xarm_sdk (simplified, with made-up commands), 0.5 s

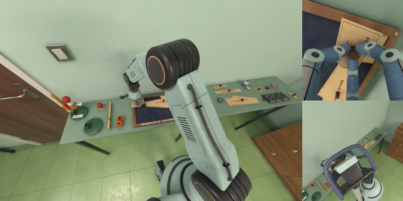R 484 233 78, 1 1 -100, 97 -22 0, 11, tips 0 -12 147, 12 7 147, -12 7 147. Base. Camera 42 197 713, 57 -10 -82, -17 -98 0
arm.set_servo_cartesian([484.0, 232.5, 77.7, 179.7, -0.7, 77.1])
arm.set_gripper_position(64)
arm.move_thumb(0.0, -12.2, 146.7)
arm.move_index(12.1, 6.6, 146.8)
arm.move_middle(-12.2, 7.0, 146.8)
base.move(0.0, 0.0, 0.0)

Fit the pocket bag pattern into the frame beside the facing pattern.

arm.set_servo_cartesian([475.6, 211.7, 45.6, 180.2, -0.1, 81.6])
arm.set_gripper_position(0)
arm.move_thumb(0.0, -7.5, 144.6)
arm.move_index(6.6, 3.1, 143.8)
arm.move_middle(-6.7, 3.4, 143.8)
